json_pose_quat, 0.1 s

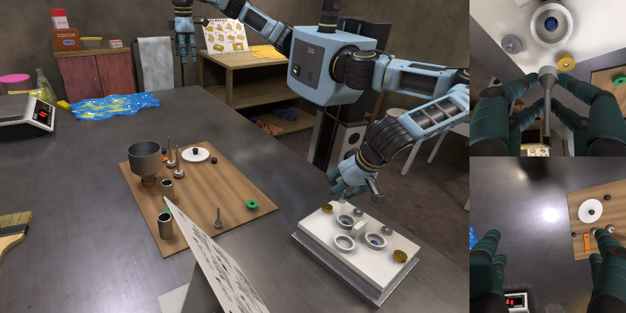R 525 -169 334, 0 0 -100, 0 100 0, 112, tips 19 -66 131, 19 66 131, -19 66 131, -19 -66 131. L 258 464 125, -3 -41 -91, 99 -11 1, 18, tips 19 18 130, 19 -17 131, -19 -5 130, -19 5 130. Base. Camera 727 911 578, -30 -79 -53, -94 34 4
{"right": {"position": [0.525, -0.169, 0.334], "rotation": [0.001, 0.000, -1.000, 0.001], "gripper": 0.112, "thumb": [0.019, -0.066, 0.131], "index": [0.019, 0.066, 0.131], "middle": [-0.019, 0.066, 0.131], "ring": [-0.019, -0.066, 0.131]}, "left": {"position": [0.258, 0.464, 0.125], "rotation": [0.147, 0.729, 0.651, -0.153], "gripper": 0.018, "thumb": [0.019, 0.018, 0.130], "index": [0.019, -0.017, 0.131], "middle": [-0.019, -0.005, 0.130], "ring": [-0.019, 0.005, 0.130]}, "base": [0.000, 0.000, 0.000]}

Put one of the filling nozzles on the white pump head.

{"right": {"position": [0.526, -0.169, 0.334]}, "left": {"position": [0.225, 0.481, 0.125], "rotation": [0.128, 0.787, 0.579, -0.168], "gripper": 0.004, "thumb": [0.019, 0.004, 0.124], "index": [0.019, 0.007, 0.120], "middle": [-0.019, 0.014, 0.118], "ring": [-0.019, -0.015, 0.118]}}
